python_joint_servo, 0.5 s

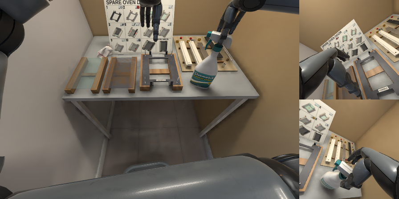R joints -18 121 37 122 88 -77 76, 519 -339 235, -1 0 -100, 86 -51 0, 66, tips 16 5 124, 27 88 125, 6 88 124, -16 88 121. L joints 107 33 -70 70 -105 85 -120, 599 -93 231, 0 0 -100, -100 0 0, 96, tips 17 13 122, 29 -106 123, 6 -107 125, -18 -107 121. Torso joints 530. Base. Camera 122 -11 444, 57 -8 -82, -14 -99 0
right.servo_j([-0.312, 2.104, 0.639, 2.136, 1.536, -1.337, 1.331])
right.gripper.move(0.066)
right.move_thumb(0.016, 0.005, 0.124)
right.move_index(0.027, 0.088, 0.125)
right.move_middle(0.006, 0.088, 0.124)
right.move_ring(-0.016, 0.088, 0.121)
left.servo_j([1.866, 0.568, -1.221, 1.219, -1.840, 1.483, -2.089])
left.gripper.move(0.096)
left.move_thumb(0.017, 0.013, 0.122)
left.move_index(0.029, -0.106, 0.123)
left.move_middle(0.006, -0.107, 0.125)
left.move_ring(-0.018, -0.107, 0.121)
torso.move(0.530)
base.move(0.000, 0.000, 0.000)

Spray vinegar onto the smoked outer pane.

right.servo_j([-0.257, 2.159, 0.687, 2.040, 1.639, -1.400, 1.264])
right.move_thumb(0.017, 0.005, 0.124)
left.servo_j([1.866, 0.567, -1.221, 1.218, -1.840, 1.483, -2.090])
